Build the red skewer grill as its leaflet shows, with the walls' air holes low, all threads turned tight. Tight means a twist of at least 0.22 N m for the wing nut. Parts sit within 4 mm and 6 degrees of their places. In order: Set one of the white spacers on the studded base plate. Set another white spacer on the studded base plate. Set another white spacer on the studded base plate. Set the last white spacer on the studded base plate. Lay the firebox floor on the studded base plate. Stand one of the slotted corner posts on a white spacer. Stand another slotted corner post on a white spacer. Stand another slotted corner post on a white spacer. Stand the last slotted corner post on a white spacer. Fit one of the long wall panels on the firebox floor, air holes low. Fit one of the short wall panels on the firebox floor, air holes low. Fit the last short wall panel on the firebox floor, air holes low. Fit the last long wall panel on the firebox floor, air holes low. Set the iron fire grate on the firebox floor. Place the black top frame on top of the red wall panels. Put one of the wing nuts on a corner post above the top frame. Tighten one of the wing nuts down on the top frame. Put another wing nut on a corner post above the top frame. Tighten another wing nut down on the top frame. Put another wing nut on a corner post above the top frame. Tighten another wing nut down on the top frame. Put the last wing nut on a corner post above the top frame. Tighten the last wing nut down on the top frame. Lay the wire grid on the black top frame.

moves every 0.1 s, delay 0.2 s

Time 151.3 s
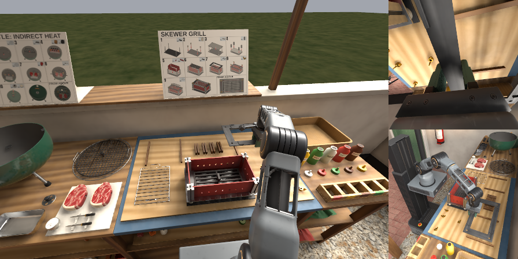C540 R581646397500600500490500599033e555569318

R463477457
R461481455
R460486454
R460489454
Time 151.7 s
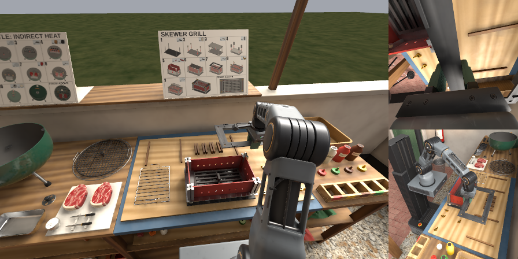C540 R566635380500600500490500599033e546553300

R460492453
R460495453
R460499453
R461503455
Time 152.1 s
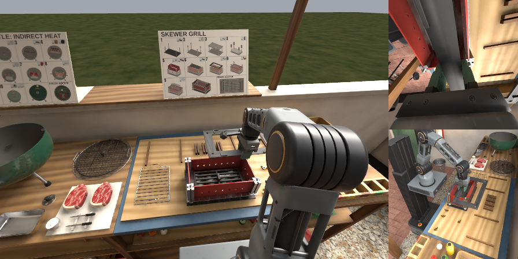C540 R549631360500600500490500599033e539544281

R464511458
R469517464
R480520476
R490519489
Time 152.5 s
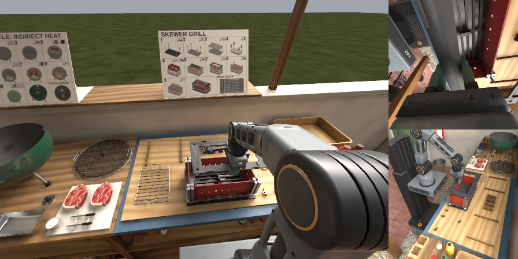C540 R533634341500600500490500599033e537542267

R496512497
R499504499
hold
hold
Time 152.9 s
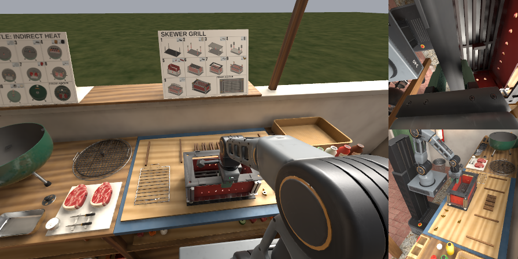C540 R529641336499600499490500599033e536542267

R500504501502500500500
R501508501
R501510501
R501509501
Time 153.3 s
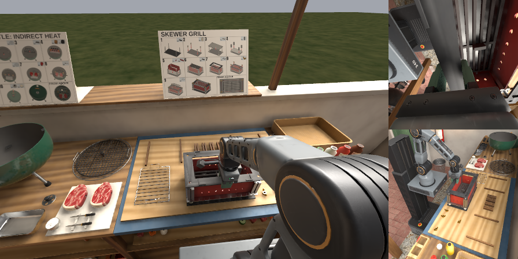C540 R529642336499600500490500599033e536542269

R500509500
R500509500
R500506500
R500502500501500500518
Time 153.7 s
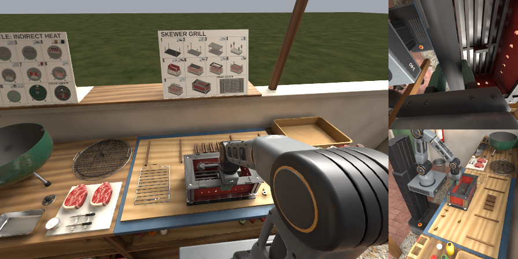C540 R529647337499600501490499599033e536542272

hold
hold
hold
hold
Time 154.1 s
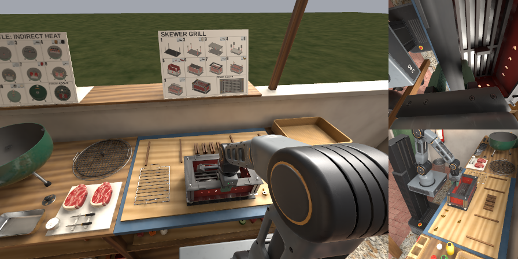C540 R529648337499600501490499599033e536542272

hold
hold
hold
hold
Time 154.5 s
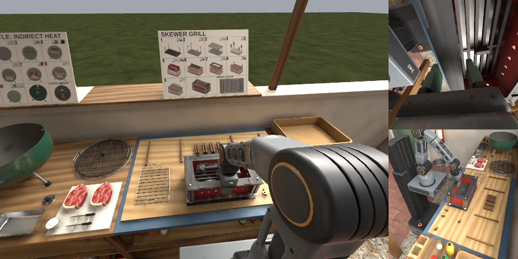C540 R529648337499600501490499599051e536542272

hold
R501488500500499500500
R505476501500496500488
R518470502500486500500
R531471504499475500500
R540478505499468500500
